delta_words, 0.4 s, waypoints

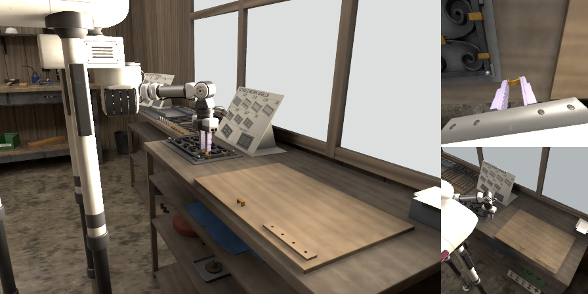R -56 353 1193, 0 100 -1, 64 -1 -76, 25. Base. Camera 434, 0 28 96, 100 -1 0

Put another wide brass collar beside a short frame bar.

R left 59 away 141 cw 4 close 25 B500500500
